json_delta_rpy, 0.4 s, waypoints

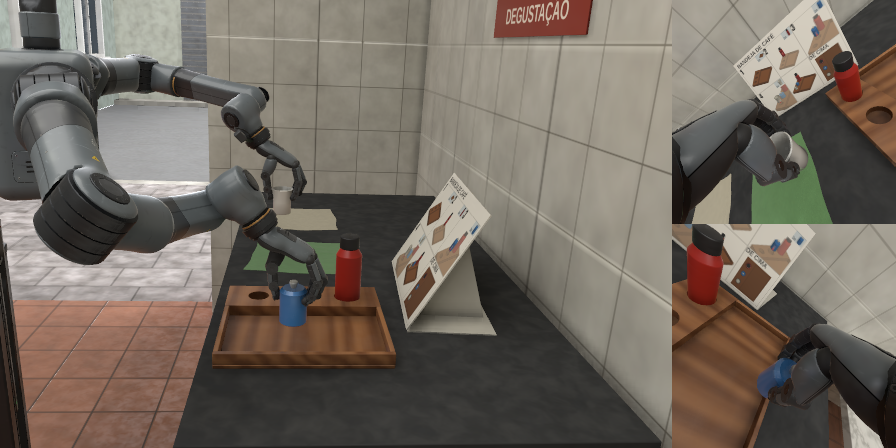R 445 -259 137, 0 0 -100, 94 -35 0, 43, tips 17 16 124, 26 74 125, 6 78 125, -15 69 121. L 548 148 220, 0 0 -100, -96 27 0, 40, tips 17 -18 123, 26 -72 125, 6 -75 125, -14 -67 121. Base. Camera 117 -1228 577, 37 88 -29, 93 -38 4

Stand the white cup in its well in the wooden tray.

{"right": {"position": {"x": 49.0, "y": 157.4, "z": 2.6}, "rotation": {"roll": 0.0, "pitch": 0.4, "yaw": 7.8}, "grip": 0.29, "thumb": {"thumb_x": 1.1, "thumb_y": 15.2, "thumb_z": -2.6}, "index": {"index_x": -0.8, "index_y": -7.3, "index_z": -1.8}, "middle": {"middle_x": 0.0, "middle_y": -8.1, "middle_z": -1.8}, "ring": {"ring_x": -0.4, "ring_y": -0.1, "ring_z": 0.0}}, "left": {"position": {"x": 0.7, "y": 0.9, "z": 0.9}, "rotation": {"roll": 0.1, "pitch": 0.1, "yaw": 0.1}, "grip": 0.26, "thumb": {"thumb_x": 1.1, "thumb_y": -13.2, "thumb_z": -1.9}, "index": {"index_x": -0.5, "index_y": 7.1, "index_z": -1.2}, "middle": {"middle_x": 0.0, "middle_y": 5.9, "middle_z": -1.6}, "ring": {"ring_x": -0.2, "ring_y": 0.1, "ring_z": 0.0}}, "base": {"forward": 0.2, "left": 0.0, "turn_left": 0.0}}
